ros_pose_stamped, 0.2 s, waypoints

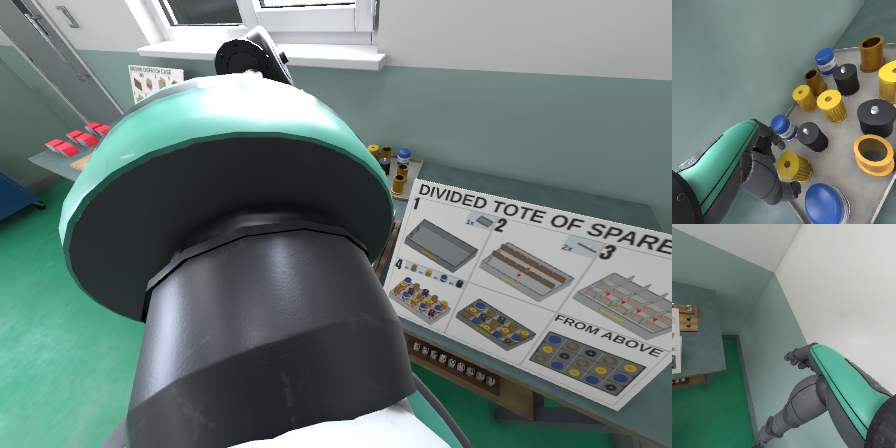R 418 -310 527, 0 0 -100, 100 0 0, 96, tips 15 -12 123, 21 106 124, 4 106 125, -13 107 122, -28 104 102. L 271 803 65, -1 0 -100, -94 -33 1, 34, tips 15 -13 125, 15 -81 125, 6 -43 74, -10 -40 66, -21 -39 60. Base. Head 71 48. Camera 62 74 532, 15 63 -76, 94 -33 -8
right_pose: {position: {x: 0.4177, y: -0.3099, z: 0.5268}, orientation: {x: 0.706, y: 0.708, z: 0.000, w: 0.003}}
right_gripper: {position: 0.0960}
right_thumb: {thumb_x: 0.0150, thumb_y: -0.0120, thumb_z: 0.1231}
right_index: {index_x: 0.0211, index_y: 0.1056, index_z: 0.1242}
right_middle: {middle_x: 0.0040, middle_y: 0.1063, middle_z: 0.1253}
right_ring: {ring_x: -0.0125, ring_y: 0.1067, ring_z: 0.1216}
right_little: {little_x: -0.0281, little_y: 0.1044, little_z: 0.1022}
left_pose: {position: {x: 0.2710, y: 0.8035, z: 0.0654}, orientation: {x: 0.815, y: -0.580, z: -0.003, w: 0.001}}
left_gripper: {position: 0.0341}
left_thumb: {thumb_x: 0.0146, thumb_y: -0.0129, thumb_z: 0.1249}
left_index: {index_x: 0.0147, index_y: -0.0808, index_z: 0.1254}
left_middle: {middle_x: 0.0061, middle_y: -0.0432, middle_z: 0.0738}
left_ring: {ring_x: -0.0096, ring_y: -0.0401, ring_z: 0.0660}
left_little: {little_x: -0.0211, little_y: -0.0387, little_z: 0.0597}
base: {forward: 0.0000, left: 0.0000, turn_left: 0.000}
head: {pan: 1.234, tilt: 0.844}

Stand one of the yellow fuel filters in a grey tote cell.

right_pose: {position: {x: 0.4176, y: -0.3101, z: 0.5268}, orientation: {x: 0.706, y: 0.708, z: 0.000, w: 0.003}}
right_thumb: {thumb_x: 0.0149, thumb_y: -0.0120, thumb_z: 0.1231}
left_pose: {position: {x: 0.2709, y: 0.8040, z: 0.0608}, orientation: {x: 0.815, y: -0.579, z: -0.003, w: -0.001}}
left_gripper: {position: 0.0342}
left_thumb: {thumb_x: 0.0144, thumb_y: -0.0128, thumb_z: 0.1249}
left_middle: {middle_x: 0.0061, middle_y: -0.0438, middle_z: 0.0733}
left_ring: {ring_x: -0.0097, ring_y: -0.0402, ring_z: 0.0656}
left_little: {little_x: -0.0208, little_y: -0.0387, little_z: 0.0598}
